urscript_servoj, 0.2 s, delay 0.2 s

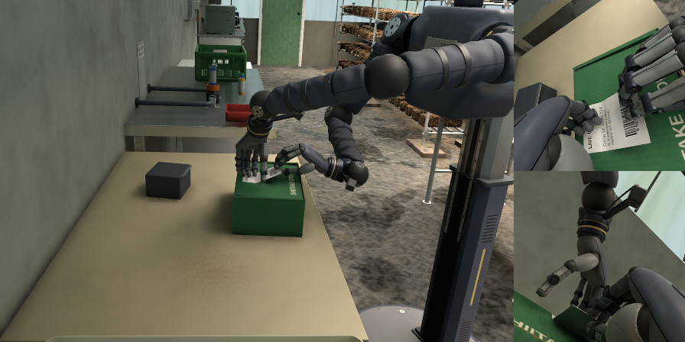R joints 26 22 -84 94 -73 -97 102, 503 -101 943, 87 -29 -41, 39 -13 91, 2, tips 15 36 124, 21 52 125, 4 54 125, -12 56 122, -27 51 109. L joints 83 -1 -110 53 114 -50 -44, 571 -87 932, 0 20 -98, -3 98 20, 70, tips 15 -4 125, 20 -90 125, 3 -89 125, -13 -90 121, -28 -92 108. Torso joints 797. Base. Camera 955 1044 1406, -30 -88 -36, -95 30 4
servoj([0.4520, 0.3905, -1.4637, 1.6410, -1.2698, -1.7002, 1.7852]) # right
rq_move(251) # right
set_thumb([0.015, 0.036, 0.124]) # right
set_index([0.021, 0.052, 0.125]) # right
set_middle([0.004, 0.054, 0.125]) # right
set_ring([-0.012, 0.056, 0.122]) # right
set_little([-0.027, 0.051, 0.109]) # right
servoj([1.4422, -0.0135, -1.9135, 0.9255, 1.9958, -0.8727, -0.7672]) # left
rq_move(68) # left
set_thumb([0.015, -0.004, 0.125]) # left
set_index([0.020, -0.090, 0.125]) # left
set_middle([0.003, -0.089, 0.125]) # left
set_ring([-0.013, -0.090, 0.121]) # left
set_little([-0.028, -0.092, 0.108]) # left
set_torso([0.797])
set_base([0.000, 0.000, 0.0000])

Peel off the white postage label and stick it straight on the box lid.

servoj([0.4536, 0.3920, -1.4624, 1.6453, -1.2688, -1.6994, 1.7817]) # right
rq_move(178) # right
set_thumb([0.015, 0.021, 0.124]) # right
set_index([0.021, 0.066, 0.125]) # right
set_middle([0.004, 0.066, 0.125]) # right
set_ring([-0.012, 0.066, 0.122]) # right
set_little([-0.028, 0.065, 0.109]) # right
servoj([1.4648, 0.0419, -1.9416, 1.0652, 1.9534, -0.8301, -0.6806]) # left
rq_move(64) # left
set_index([0.021, -0.089, 0.125]) # left
set_middle([0.004, -0.092, 0.126]) # left
set_ring([-0.012, -0.090, 0.121]) # left
set_little([-0.028, -0.092, 0.109]) # left
